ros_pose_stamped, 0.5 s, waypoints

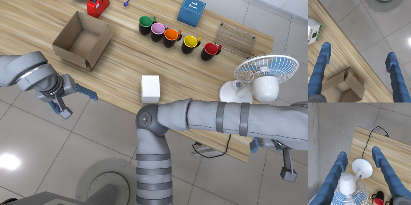R 427 -491 444, 3 -38 -93, -30 88 -37, 56. L 408 160 337, 6 -11 -99, -60 79 -13, 124. Camera 259 -95 1000, 34 -2 -94, 27 -96 12
right_pose: {position: {x: 0.4266, y: -0.4913, z: 0.4437}, orientation: {x: 0.152, y: -0.969, z: 0.192, w: 0.017}}
right_gripper: {position: 0.0563}
left_pose: {position: {x: 0.4084, y: 0.1599, z: 0.3367}, orientation: {x: -0.318, y: 0.946, z: -0.063, w: 0.011}}
left_gripper: {position: 0.1240}

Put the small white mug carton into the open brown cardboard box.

right_pose: {position: {x: 0.4956, y: -0.4523, z: 0.3534}, orientation: {x: 0.290, y: -0.890, z: 0.351, w: 0.028}}
left_pose: {position: {x: 0.4691, y: 0.1027, z: 0.2938}, orientation: {x: -0.600, y: 0.786, z: -0.145, w: 0.022}}
